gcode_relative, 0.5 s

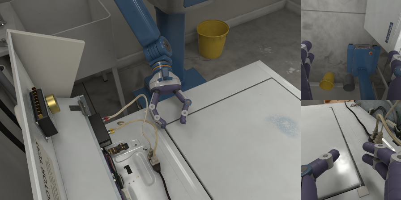R 676 -415 54, 90 -28 -35, -28 -96 4, 39, tips 0 -29 145, 12 28 147, -12 28 146. L 666 225 198, 0 0 -100, 0 -100 0, 126, tips 0 75 145, 12 -74 147, -12 -74 147. Camera 1080 -624 628, -64 24 -73, 43 90 -9

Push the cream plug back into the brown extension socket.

T1 G91 G1 X0.0 Y25.1 Z10.9 A2.6 B2.0 C1.1 S39.1
